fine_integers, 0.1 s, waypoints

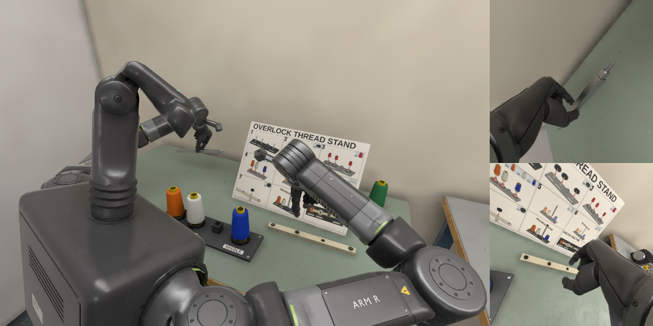R 512 -121 887, 0 0 -100, 100 0 0, 17, tips 15 24 124, 15 69 125, 7 43 74, -10 40 66, -21 39 59. L 638 446 845, -24 27 -93, -95 -27 17, 2, tips 15 -34 124, 16 -58 125, 7 -45 63, -10 -41 57, -21 -40 52. Base. Camera -30 -364 1333, 68 56 -47, 64 -77 1
51239,-12060,88726,22248,22160,47,1713,1490,2412,12390,1531,6945,12505,657,4306,7362,-973,4012,6588,-2120,3930,5913,63839,44595,84517,-23903,18531,5550,208,1529,-3439,12421,1575,-5815,12544,666,-4479,6319,-969,-4080,5746,-2137,-4034,5178,0,0,0

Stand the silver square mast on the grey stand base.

51261,-12125,88685,22254,22163,66,1744,1455,2450,12362,1597,6860,12555,652,4309,7316,-978,4008,6576,-2181,4023,5829,62590,42491,87184,-23555,20781,5175,94,1729,-5139,11821,1875,-4115,11944,663,-4547,6287,-969,-4180,5646,-2115,-4072,5143,-6,-10,-2
